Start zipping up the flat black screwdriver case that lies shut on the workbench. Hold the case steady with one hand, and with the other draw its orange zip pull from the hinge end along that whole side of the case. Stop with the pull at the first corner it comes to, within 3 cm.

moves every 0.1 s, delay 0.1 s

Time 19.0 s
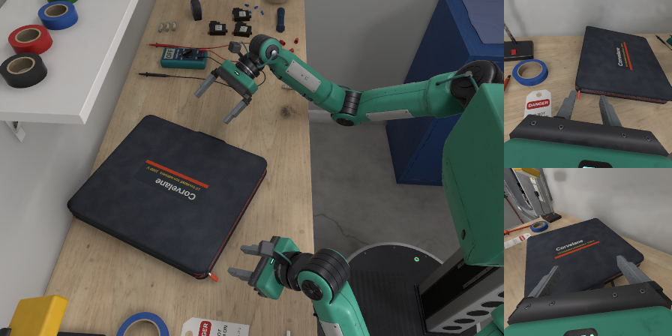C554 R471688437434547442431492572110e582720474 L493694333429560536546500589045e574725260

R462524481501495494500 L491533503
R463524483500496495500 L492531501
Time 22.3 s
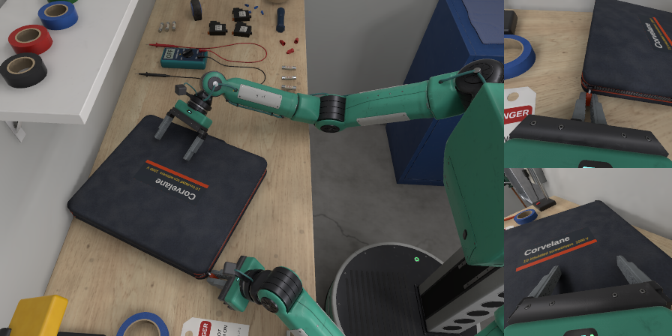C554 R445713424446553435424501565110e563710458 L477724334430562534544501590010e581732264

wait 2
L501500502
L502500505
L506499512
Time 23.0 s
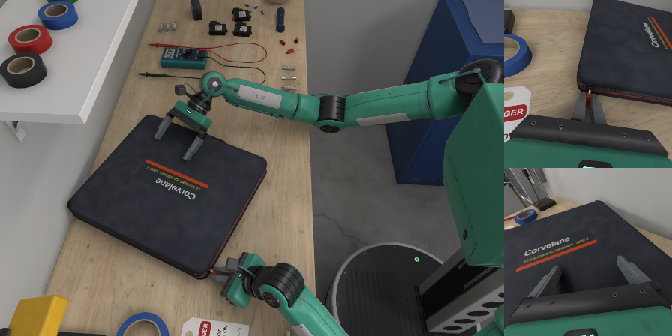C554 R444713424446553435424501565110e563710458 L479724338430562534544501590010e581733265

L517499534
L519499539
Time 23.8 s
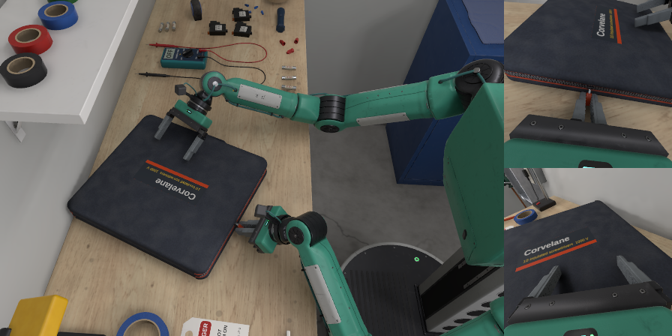C554 R444713424446553435424501565110e563710458 L494724369429562533543501590010e572730275

L520499539498502501500
L520500538498501501500
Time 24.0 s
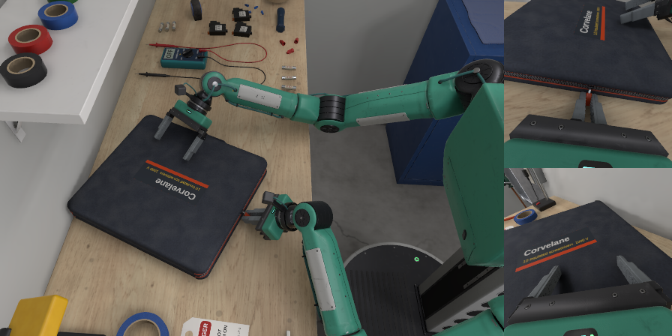C554 R444713424446553435424501565110e563710458 L498725378429562533544502590010e562720274

L521500538
L521501538
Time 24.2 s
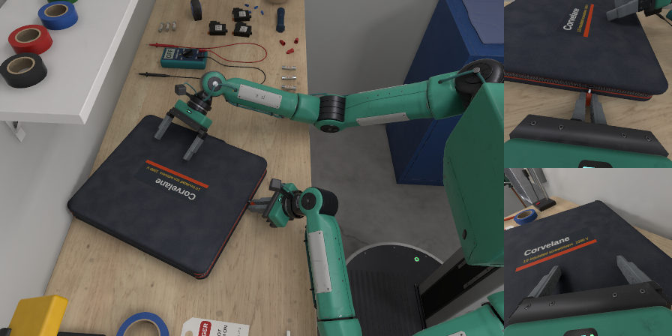C554 R445713424446553435424501565110e563710458 L502725386429562532543503590010e554711277

L520501538
L520502536
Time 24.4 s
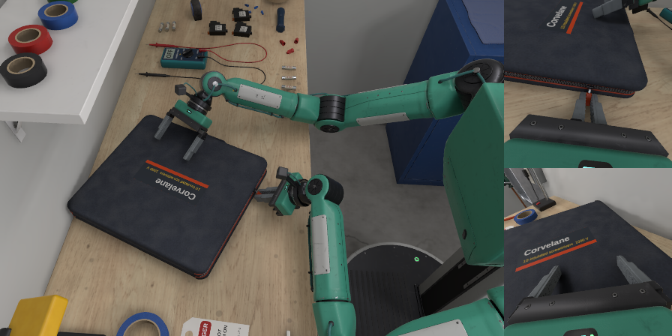C554 R445713424446553435424501565110e563710458 L506725395429562532543503590010e549705284

L519502534
L516502529500500500500
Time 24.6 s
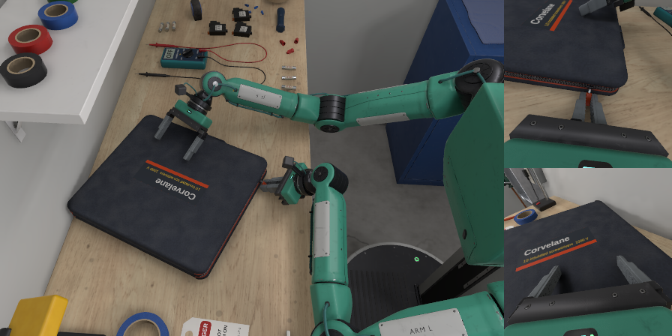C554 R445713425446553435424501565110e563710458 L510725402428562532543503590010e546702291

L513502523
L509502517500499499500
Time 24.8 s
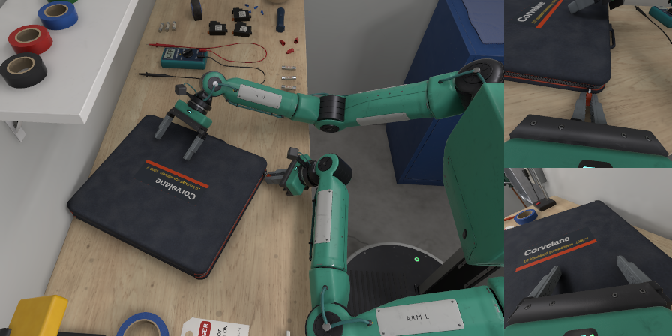C554 R445713425446553435424501565110e563710458 L513725409428562532543503590010e544700298

L506502511501499499500
L503502506
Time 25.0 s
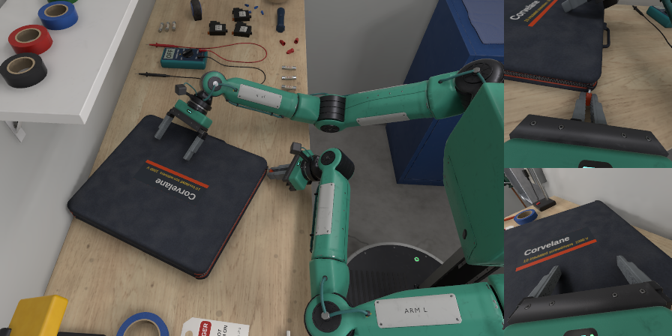C554 R445713425446553435424501565110e563710458 L514725412428562531542503591010e544699303

hold
hold
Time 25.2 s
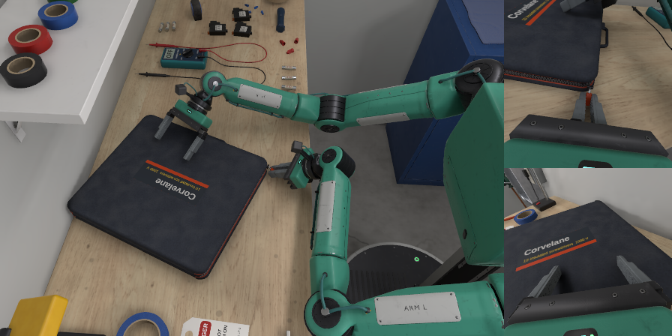C554 R445713425446553435424501565110e563710458 L515725413428562531541502591010e544699304

hold
R500511499 L501501499500500499530e496493499
R501509499 L502501499500500499540e494488499
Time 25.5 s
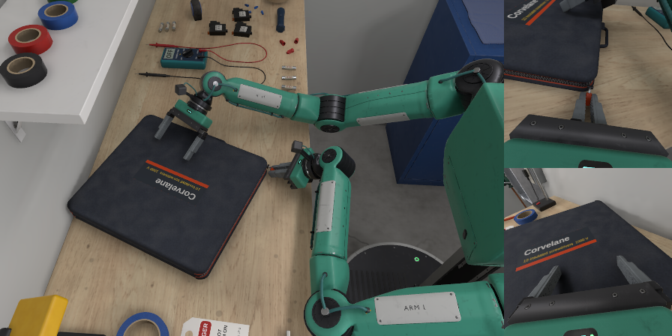C554 R445713425446553435424501565110e563710458 L515725413428562531541502591010e544699305

R501505499 L504499498500501499540e495489498
R501498500 L506495497500501499540e495488498
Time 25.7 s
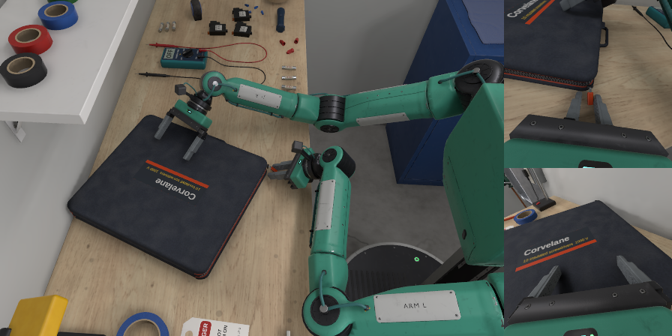C554 R445713425446554435424501565110e563710458 L515725413428562531541502591034e542696305

R503482502 L510490494500500500522e493482498
R506465504 L515484491500500500535e492477497
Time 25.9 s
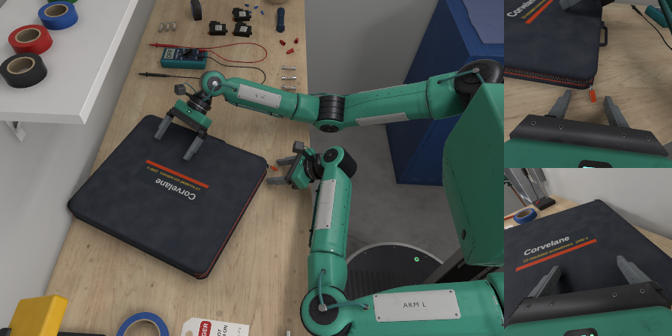C554 R445713425446555436424501565110e563710458 L516724413429562532542502591074e541694304

R510455507 L523478488500500500500e494481496
R513457510 L526476486500500500514e496486496
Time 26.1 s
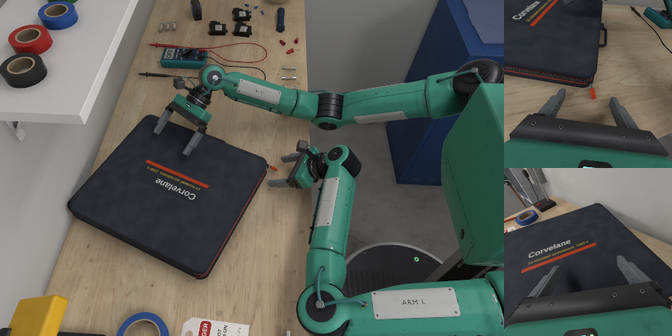C554 R445706426446555436424500565110e562707460 L519721411429562532542502591096e539688304

R512464511 L522478488e495483498
R510474510 L516482490e494477499
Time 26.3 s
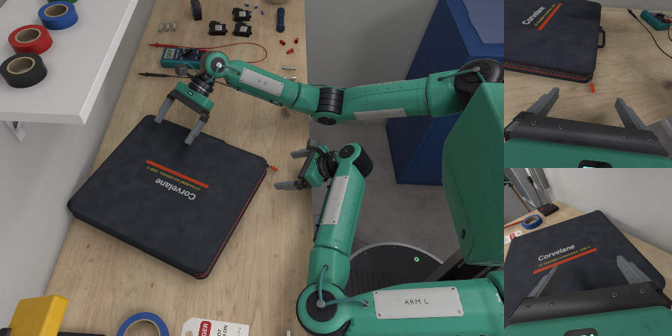C554 R448696428446556437424500565110e562705462 L525716408428562532542502591110e538685303

R507483507 L511488493e496483500
R506489504 L507493496
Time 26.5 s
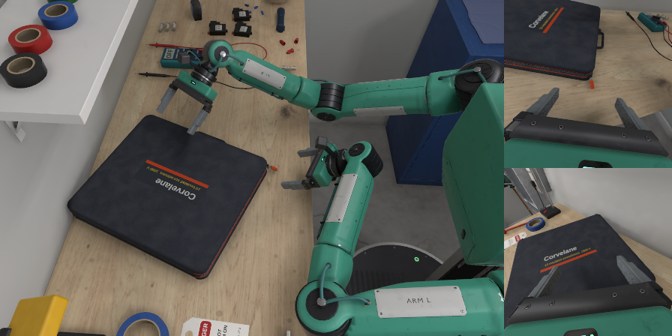C554 R450690431446556437424500565110e562703464 L529712406428562532542502591110e537680302

R504494501 L504497498
hold
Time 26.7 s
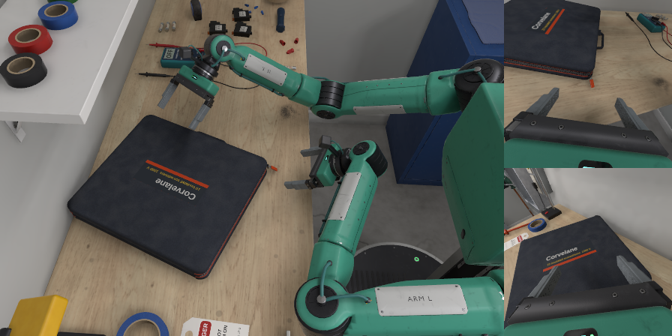C554 R451688432446556437424500565110e562702465 L530711406428562532542502591110e536678302

L501499499
hold
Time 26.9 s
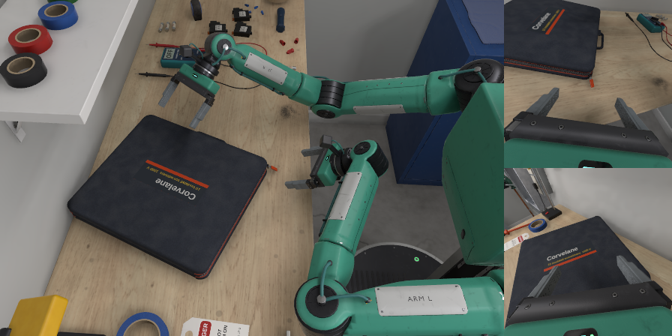C554 R451688432446556437424500565110e562702466 L530710405429562532542502591110e536678302

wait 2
R501500498 L501499498
hold
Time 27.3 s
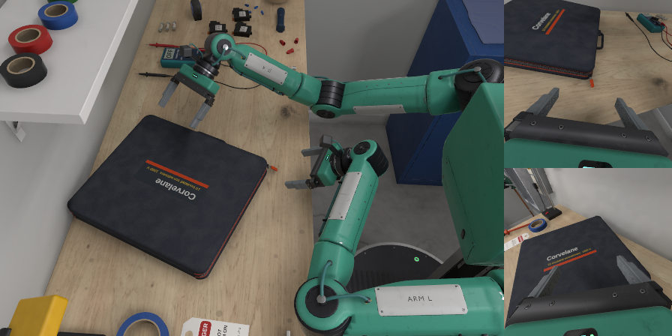C554 R451688432446556437424500565110e562702466 L530710405429562532542502591110e536678302

R501499498
L501500499
hold
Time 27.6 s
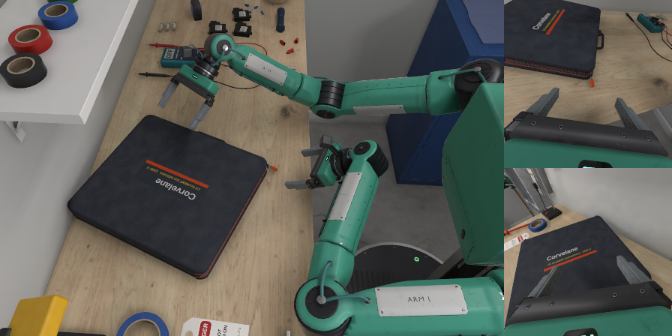C554 R451688432446556437424500565110e562702465 L530710405429562532542502591110e536678302

hold
hold
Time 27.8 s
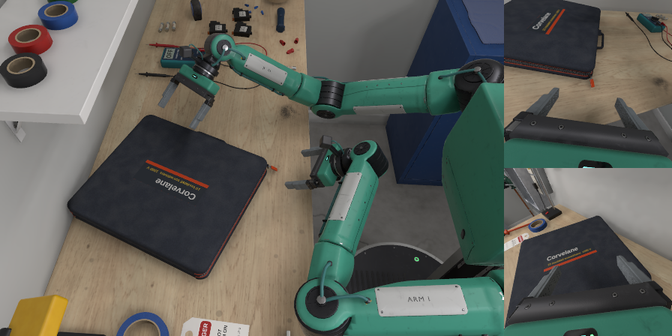C554 R451688432446556437424500565110e562702465 L530710405429562532542502591110e537678302

hold
hold
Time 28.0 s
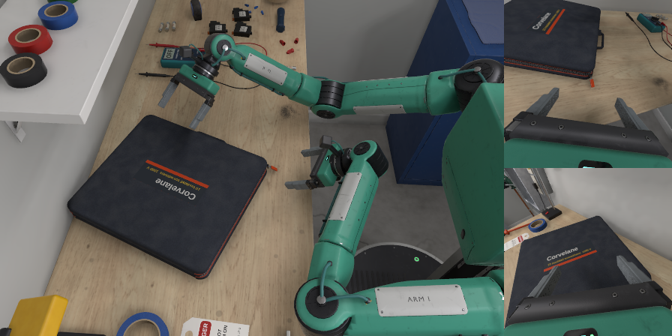C554 R451688432446556437424500565110e562702465 L530710405429562532542502591110e536678302

hold
hold
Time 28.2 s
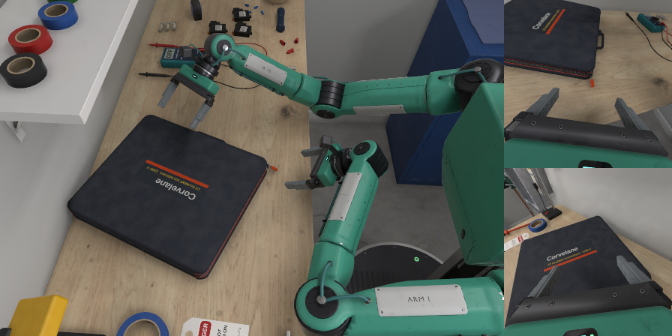C554 R451688432446556437424500565110e562702465 L530710405429562532542502591110e536678302

hold
